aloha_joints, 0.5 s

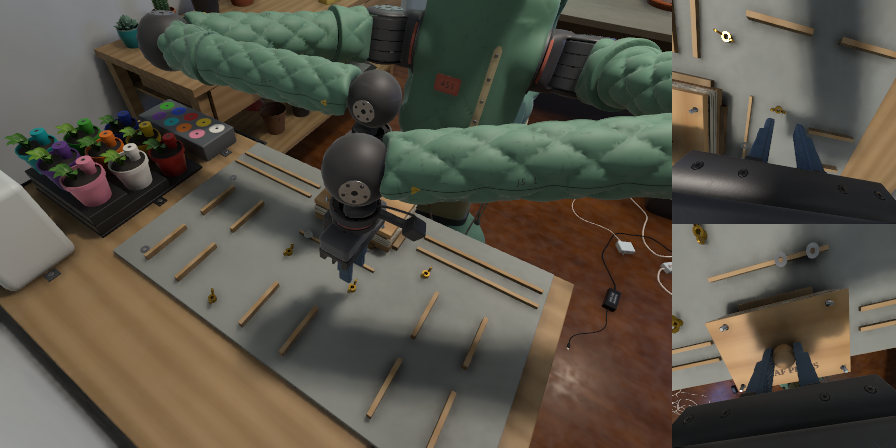R joints 101 46 -90 131 101 -91 -84, 554 -115 85, 0 0 -100, -19 -98 0, 27. L joints 111 20 -104 97 108 -81 -27, 746 -72 102, 0 0 -100, 98 -19 0, 28. Torso joints 455. Camera 1068 39 598, -60 -26 -75, -40 92 0
[1.932, 0.352, -1.813, 1.699, 1.888, -1.418, -0.479, 0.25, 1.765, 0.807, -1.567, 2.288, 1.758, -1.591, -1.468, 0.24, 0.455]

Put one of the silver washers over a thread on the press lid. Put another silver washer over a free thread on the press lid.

[1.933, 0.352, -1.812, 1.698, 1.889, -1.419, -0.479, 0.25, 1.763, 0.809, -1.567, 2.289, 1.758, -1.590, -1.470, 0.36, 0.455]
